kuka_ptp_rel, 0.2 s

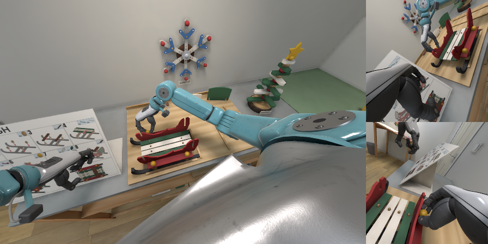R joints 40 24 -34 93 63 -78 -15, 472 -90 112, -20 14 -97, 57 82 0, 15, tips 15 32 124, 24 62 126, 7 62 125. L joints 69 61 -79 130 57 -55 28, 398 157 166, 0 -1 -100, -70 71 0, 27, tips 16 -18 107, 16 -76 108, 6 -43 74. Torso joints 364. Base. Head -35 52. Camera 111 -43 594, 51 -35 -79, -57 -82 0

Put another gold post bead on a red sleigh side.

R: PTP_REL {A1 -0.04, A2 -0.06, A3 -0.04, A4 -0.43, A5 0.00, A6 0.23, A7 -0.36}
R: GRIP(0.0)
